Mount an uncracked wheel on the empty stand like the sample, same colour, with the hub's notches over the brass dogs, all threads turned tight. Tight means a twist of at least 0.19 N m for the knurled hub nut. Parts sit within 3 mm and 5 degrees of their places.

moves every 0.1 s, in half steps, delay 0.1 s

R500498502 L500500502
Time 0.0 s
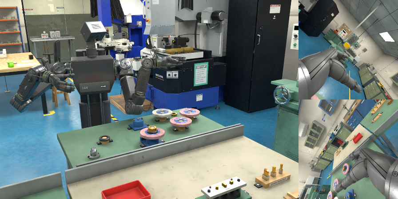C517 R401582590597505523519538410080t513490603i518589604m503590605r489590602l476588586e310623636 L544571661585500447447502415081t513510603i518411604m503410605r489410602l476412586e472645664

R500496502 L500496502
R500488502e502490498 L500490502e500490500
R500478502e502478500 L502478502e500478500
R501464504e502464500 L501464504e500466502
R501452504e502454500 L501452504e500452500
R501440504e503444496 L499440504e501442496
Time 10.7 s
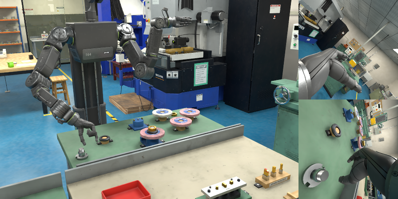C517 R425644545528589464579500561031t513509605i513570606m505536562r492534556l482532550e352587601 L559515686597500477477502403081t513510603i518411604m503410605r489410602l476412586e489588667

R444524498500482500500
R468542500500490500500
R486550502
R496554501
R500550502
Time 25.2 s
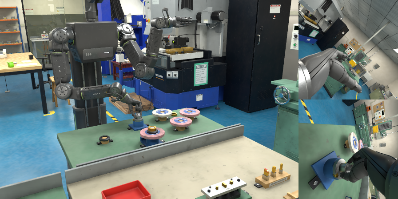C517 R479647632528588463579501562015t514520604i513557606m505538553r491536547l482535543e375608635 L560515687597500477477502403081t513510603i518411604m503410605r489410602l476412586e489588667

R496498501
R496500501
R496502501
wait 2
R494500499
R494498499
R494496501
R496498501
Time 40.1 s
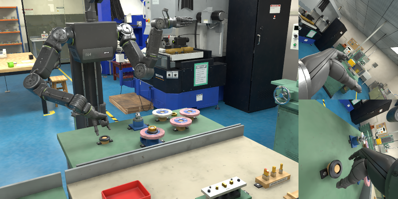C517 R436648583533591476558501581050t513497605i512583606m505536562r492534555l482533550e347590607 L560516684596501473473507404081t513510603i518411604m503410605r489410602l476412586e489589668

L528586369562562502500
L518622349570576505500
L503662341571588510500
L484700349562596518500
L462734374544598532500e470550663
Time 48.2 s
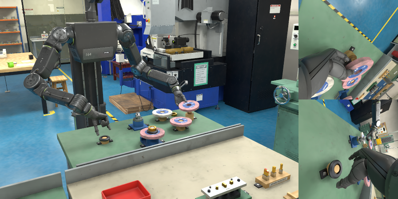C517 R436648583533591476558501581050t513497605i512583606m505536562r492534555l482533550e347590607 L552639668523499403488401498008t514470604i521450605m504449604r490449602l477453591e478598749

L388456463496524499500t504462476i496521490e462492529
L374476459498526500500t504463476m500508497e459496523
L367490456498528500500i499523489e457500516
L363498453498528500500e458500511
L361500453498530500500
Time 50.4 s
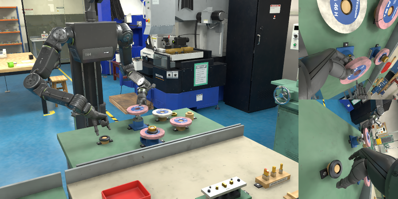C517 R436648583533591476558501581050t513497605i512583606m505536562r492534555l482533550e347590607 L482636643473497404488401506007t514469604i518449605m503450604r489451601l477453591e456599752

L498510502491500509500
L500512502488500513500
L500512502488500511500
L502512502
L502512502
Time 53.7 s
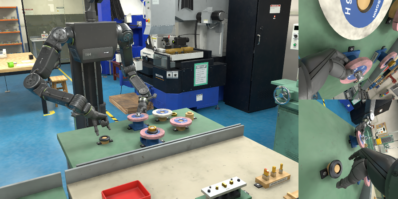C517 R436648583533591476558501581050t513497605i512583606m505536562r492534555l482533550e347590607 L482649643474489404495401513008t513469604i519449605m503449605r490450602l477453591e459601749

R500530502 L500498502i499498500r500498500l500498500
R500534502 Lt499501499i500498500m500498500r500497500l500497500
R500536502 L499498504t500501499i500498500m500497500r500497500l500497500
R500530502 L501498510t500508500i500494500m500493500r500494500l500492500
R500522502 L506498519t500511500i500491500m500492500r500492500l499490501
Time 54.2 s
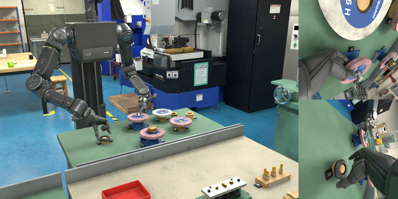C517 R436654583533591476558501581050t513497605i512583606m505536562r492534555l482533550e349592608 L482649643474489404495401513014t513472604i518446605m503446605r489446602l477449591e459601749

L512492534501504496500t500508500i500494500m500495500l500490501
R500504502 L522482545504508488500t500504500i500498500
L537460551507520475500l501497500
L550440549512532459500
L565422543515544446500
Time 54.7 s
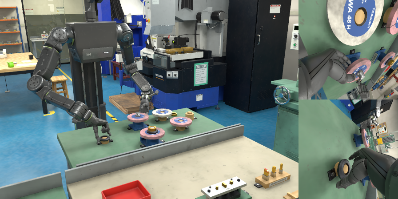C517 R436657583533591476558501581050t513497605i512583606m505536562r492534555l482533550e350593609 L486646650468493406489401511030t513482604i518439605m503440605r489439602l477438592e461598754

L570416538519552434500
L574428534520556430500
L572448532520558426500
L573474530520558426500
L571494530520558426500
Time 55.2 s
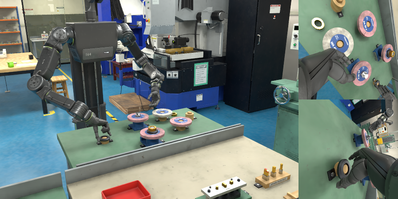C517 R436657583533591476558501581050t513497605i512583606m505536562r492534555l482533550e350593609 L499634658441527424449414509030t513482604i518439605m503440605r489439602l477438592e482586762

L571506530520558426500
L569512529520558426500
L569514529522558426500
L567516529522558426500
L564516531522558426500
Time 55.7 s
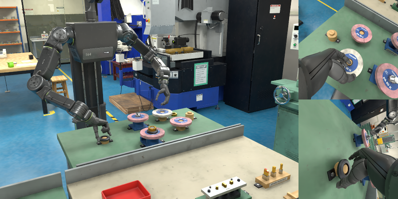C517 R436657583533591476558501581050t513497605i512583606m505536562r492534555l482533550e350593609 L514636665440567456420446526030t513482604i518439605m503440605r489439602l477438592e497577761

L562518531522558426500
L562526531520558426500
L560536530520556426500
L557550530520554430500
L551558527519550436500
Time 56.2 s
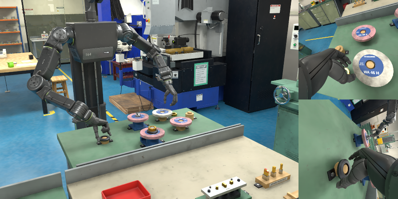C517 R436657583533591476558501581050t513497605i512583606m505536562r492534555l482533550e350593609 L527643672471595487418482554030t513482604i518439605m503440605r489439602l477438592e504571760

L539556523515540448500
L528544518511530461500
L515526510
L505512505
L500504502501502496500
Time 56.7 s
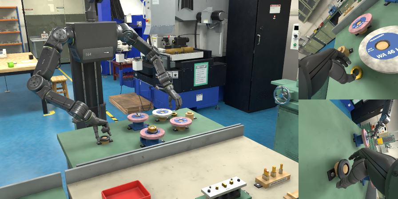C517 R436657583533591476558501581050t513497605i512583606m505536562r492534555l482533550e350593609 L535652676499600500430499571030t513482604i518439605m503440605r489439602l477438592e502575759

L498500502
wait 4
R498500500
hold
hold
hold
Rt500504500i500496500
hold
Rt500504500i500496500
Rt500503500i500497500
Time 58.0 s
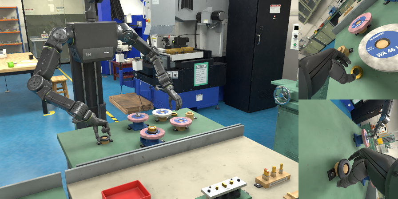C517 R436657583533591476558501581044t513501605i513578606m505536562r492534555l482533550e350593609 L536653677500600500430500571030t513482604i518439605m503440605r489439602l477438592e502575759

Rt500503500i500497500
Rt500503500i500497500
Rt500503500i500497500
Rt500503500i500497500
Rt500503500i500497500
Rt500498500i500496500
Rt500501500i500499500
Rt500506500i500495500m500500499r500500499l500500499
Rt501512500i501491500m500500497r500500497l500500498
Rt500512500i501490500
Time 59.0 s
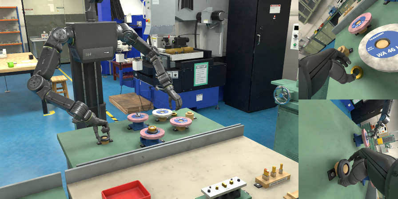C517 R436657583533591476558501581037t513505605i512572606m505536562r492534555l482533550e350593609 L536653677500600500430500571030t513482604i518439605m503440605r489439602l477438592e502575759

R498496502t500513499i501488499m500500497l501500498
R498490502t500512499m500500497r500500498l501501498
R501480504r500500498
R507468511m500500497r500500498l500500498
R521458527
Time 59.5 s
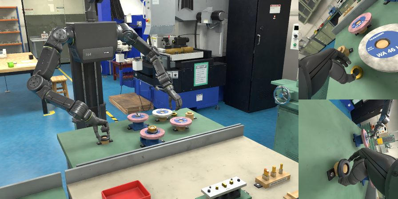C517 R436656583533591476558501581035t513506605i513571605m505536557r492534551l483534546e350592608 L536653677500600500430500571030t513482604i518439605m503440605r489439602l477438592e502575759

R538452547m500500498r500500498l500500498
R557448568m500500498r500500498
R573448587
R582450596
R585450600t501512499m500501499r500501499l500501499
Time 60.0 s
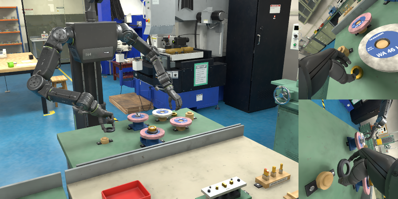C517 R444647592533591475558501581035t513506605i513571605m505537554r492534549l482534544e351593608 L535653677500600500430500571030t513482604i518439605m503440605r489439602l477438592e502575759

R585450602
R585450602e568528523
R585450602
R587450601r499501499
R584460598
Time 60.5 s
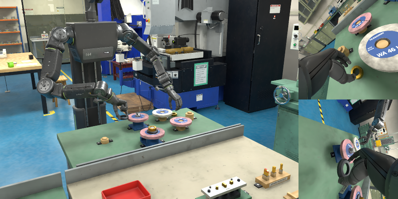C517 R461638612532591475558501581035t513506604i513571605m505537553r492535548l482535543e362598612 L536653677500600500430500571030t513482604i518439605m503440605r489439602l477438592e502575759

R577474591
R564496579
R549516559
R531526540
R513524522
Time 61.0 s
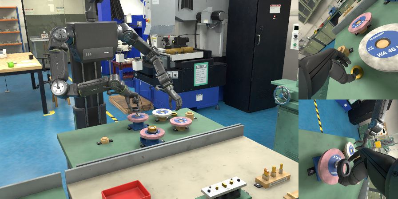C517 R477634629533591475558501581035t513506604i513571605m505537553r491536547l482535543e377601618 L536653677500600500430500571030t513482604i518439605m503440605r489439602l477438592e502575759

R503516508
hold
R498502502
R498500502
hold
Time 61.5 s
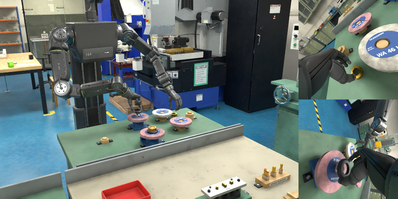C517 R479638632533591475558501581035t513506604i513571605m505537553r491536547l482535543e379602620 L536653677500600500430500571030t513482604i518439605m503440605r489439602l477438592e502575759

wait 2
R498502500
R498506498502500500500
R498510500
R498512500
R498514500
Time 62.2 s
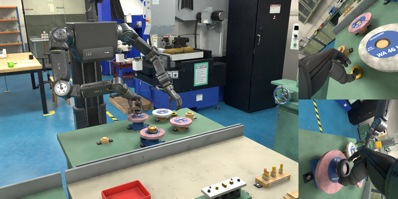C517 R479639632533591476558500581035t513506604i513571605m505537553r491536547l482535543e379602620 L536653677500600500430500571030t513482604i518439605m503440605r489439602l477438592e502575759

R498514500
R496514501
R496514501
R496514501
R498514500
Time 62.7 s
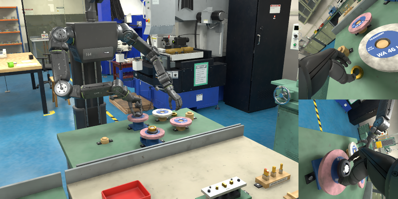C517 R479642632533592476558500581035t513506604i513571605m505537553r491536547l482535543e379602621 L536653677500600500430500571030t513482604i518439605m503440605r489439602l477438592e502575759

R498514500
R498512502
R496508501
hold
hold
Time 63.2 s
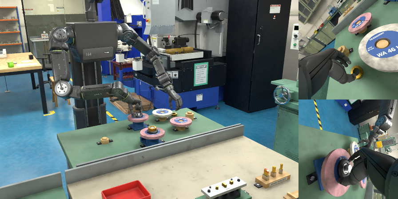C517 R479645632533591476558500581035t513506604i513571605m505537553r491536547l482535543e379603621 L536653677500600500430500571030t513482604i518439605m503440605r489439602l477438592e502575759

hold
Lt500501501i500499501
Lt500506502i499493502m500507496r500503499
Lt500515502i497483501m501520483r501517489l502510497
Lt500523499i496477498m501521470r502527471l505525486
Lt500521498i496480497m501514467r502522463l505529467
Lt500514497i498489497m500505480r501508470l502518465
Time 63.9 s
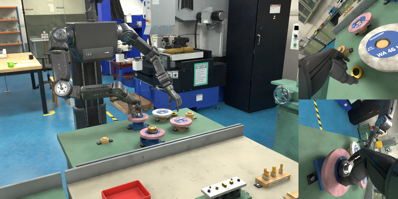C517 R479645632533591476558500581035t513506604i512571605m505537553r491536547l482535543e379603621 L536653677500600500430500571044t513497606i516422606m504459587r490458588l480451587e502575759

Li498496499m501502491r501501485l500503477
Li499499500m501501495r500500495l500499490
Lm501500496r500500496l501499496
R498502500t501510500i501490500 Lt500496501i500501500
Rt500505500i500495500 L498502502t500489502i500506502
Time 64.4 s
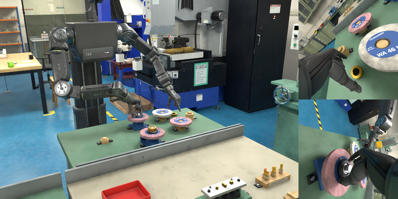C517 R479645632533591476558500581035t513506604i512571605m505537553r491536547l482535543e379603621 L536653677500600500430500571060t513510603i513411604m505464563r492467558l482468551e502575759

Rt500499500i500501500 L498508502t500485501i500511501
L498518500t500493501i500511501
Rt500499500i500502500 L496526499t500488501i500512502m500500499r500500498l500500499
R498496500t500498500i500503500 L498532500t500499500i500499500m499500500r500500499l499500500
R498488500t501496500i501505500 L496536501t500499499i500499499l500500501
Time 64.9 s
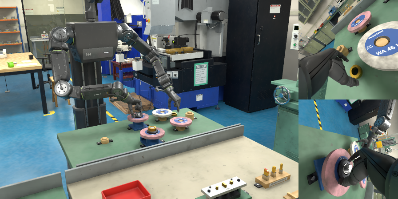C517 R479645632533591476558500581037t512505604i512572605m505537553r491536547l482535543e379603621 L536655677500600500430500571039t513496605i513425607m506464562r492467555l482467550e501577758

R495476495t501490500i501510500m500499504r500500503l500500502 L498532502i500496498r500500501l500500501
R488462486t500493500m500499506r500499503l500499503 L496524501i500500499
R474456468i500504500m500499506r500499506l500500504 L496514499t500494500i500505500m501500500l500500499
R459454446m500500505l500499504e466488469 Lt501478498i501522499m501500498r500500498l500500498
R444460422i500499500l500500502 Lt500501500i500501500m500499500r500499500l501500500
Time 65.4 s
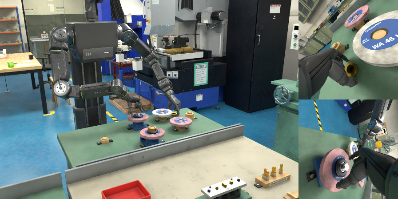C517 R478640630533591476558500581051t512496604i513583605m505536558r491534551l482534546e378602619 L535661677500600500430500571037t512494604i513425605m505464563r492467556l482467550e499581756

R434464406m500500502r500500502l500500501 Lt500508500
R427466397l501500501 Lt500512500i500491499m500500501r500500501l500500501
R426466393m500500501 Lt500505500i500496500
R427468395 Lt500501500i500499500
R430470402
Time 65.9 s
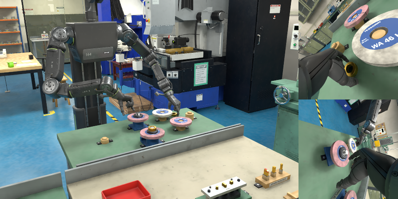C517 R466633612533591476558500581050t512496604i513582605m505536562r491534555l482534549e366597610 L535661677500600500430500571039t513496604i513426605m505463563r492466556l482467550e499581756

R442476420l500499501
R456482440
R473488462
hold
R493496493
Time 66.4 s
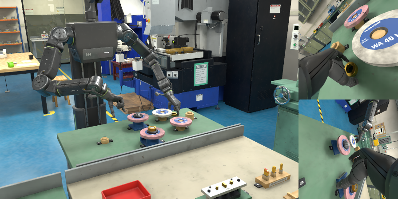C517 R455628596533591476558500581050t512496604i513582605m505536562r491534555l482533550e358591604 L535661677500600500430500571038t513495605i513426605m505463563r492466556l482467550e499581756

hold
hold
Lt500499500i500501500
Lt500495500i500505500
hold
Lt500496500i500505500
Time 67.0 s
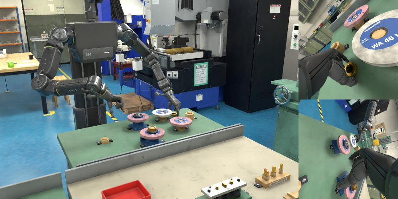C517 R455628595533592476558500581050t512496604i513582605m505536562r491534555l482533550e358591604 L535661677500600500430500571034t513492605i513429605m505463563r492466556l482467550e499581756

Lt500496500i500505500
Lt500496500i500505500
Lt500496500i500505500
Lt500496500i500501500
Lt500496500i500499500
Li500505499
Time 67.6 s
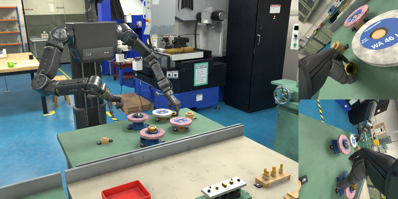C517 R455628595533592476558500581050t512496604i513582605m505536562r491534555l482533550e358591604 L535661677500600500430500571025t513486605i513435605m505464563r492466556l482467550e499581756

Lt500491499i501513498m500500498r500500498l500500498
Lt501485497i502519496m500500497l501500498
Lt501483496i502518496r500500497l501500498
L498492502t501481496i502518496m500500497l501499498e508492501
L498484502r500500498
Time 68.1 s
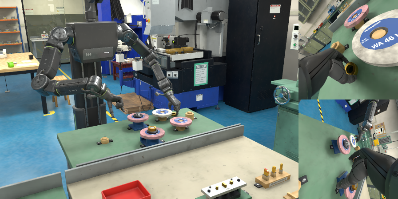C517 R455628595533592476558500581050t512496604i513582605m505536562r491534555l482533550e358591604 L535661677500600500430500571022t513485604i513438605m505463560r492466553l482467548e499581756

L496464499m500500497r500500498l500500498
L492444497500502500500t502481496r500500498l500500498
L478426485500508500500
L458420470500514500500m500500498r500500498l500500498
L434428451500522500500
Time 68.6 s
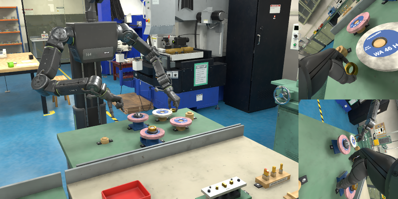C517 R455628595533592476558500581050t512496604i513582605m505536562r491534555l482533550e358591604 L534653676500600500431500573022t512485605i513438605m505463556r492467550l482467545e501576758

L412440436500530500500
L399452424500536500500m500499498r500499498l500499499
L392456419500538500500
L390460417500538500500
L388460416500538500500
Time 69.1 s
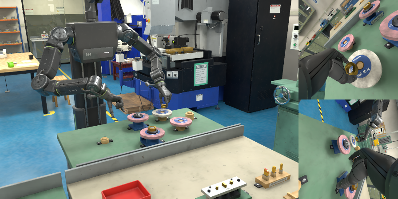C517 R455628595533592476558500581050t512496604i513582605m505536562r491534555l482533550e358591604 L517642662500600501448500585022t513485605i513438605m505462553r492466548l482466543e505576755

L388460414498540502500r499499499l500499499
L388460414498540502500
L388460414498540502500
L388460416500540500500
L394468421500538500500
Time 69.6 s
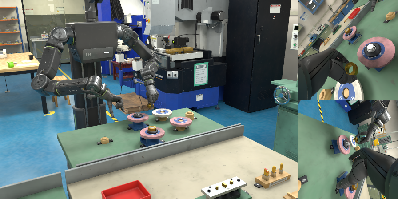C517 R455628595533592476558500581050t512496604i513582605m505536562r491534555l482533550e358591604 L496635645500600500472500596022t513485605i513438605m505462553r491465547l482465543e504586743

L405480429500534500500
L427502446500526502500
L448520463498518502500
L470528480
L487524492
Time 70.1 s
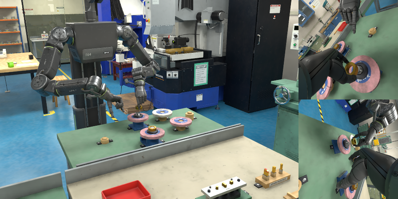C517 R455628595533592476558500581050t512496604i513582605m505536562r491534555l482533550e358591604 L480634632500600500491500600022t513485605i513438605m505462553r491465547l482465543e501595728

L496516499
L498506502500500500500
hold
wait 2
L498500502
L498504500
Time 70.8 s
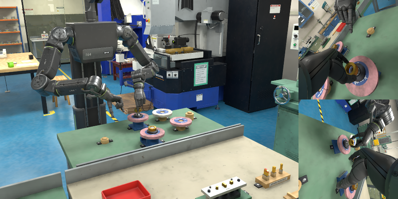C517 R455628595533592476558500581050t512496604i513582605m505536562r491534555l482533550e358591604 L479636632500600500492500600022t513485605i513438605m505462553r491465547l482465543e499597727

L496508499498500498500
L498510500
L498512502
L498512502
L498514502
